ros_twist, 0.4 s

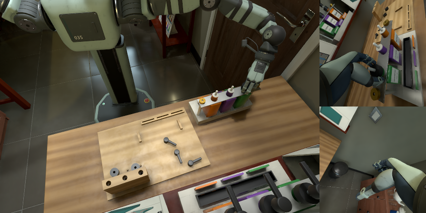R 474 -328 1240, 1 0 -100, 96 -29 1, 81, tips 13 -10 103, 18 89 104, 3 90 105, -11 90 102. L 368 646 940, -1 0 -100, -88 48 1, 41, tips 13 -12 104, 20 -66 106, 5 -66 105, -8 -34 51. Base. Camera 813 277 1536, -54 1 -84, 7 100 -3

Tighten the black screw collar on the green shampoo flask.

right_twist: {linear: {x: 0.002, y: -0.001, z: -0.001}, angular: {x: 0.00, y: 0.00, z: 0.00}}
right_gripper: {position: 0.081}
right_thumb: {thumb_x: 0.000, thumb_y: 0.000, thumb_z: 0.000}
right_index: {index_x: 0.000, index_y: 0.000, index_z: 0.000}
right_middle: {middle_x: 0.000, middle_y: 0.000, middle_z: 0.000}
right_ring: {ring_x: 0.000, ring_y: 0.000, ring_z: 0.000}
left_twist: {linear: {x: 0.001, y: -0.002, z: 0.002}, angular: {x: 0.00, y: 0.00, z: 1.37}}
left_gripper: {position: 0.044}
left_thumb: {thumb_x: 0.000, thumb_y: 0.000, thumb_z: 0.000}
left_index: {index_x: 0.000, index_y: 0.000, index_z: 0.000}
left_middle: {middle_x: 0.000, middle_y: 0.000, middle_z: 0.000}
left_ring: {ring_x: 0.000, ring_y: 0.000, ring_z: 0.005}
cmd_vel: {linear: {x: 0.000, y: 0.000}, angular: {z: 0.000}}
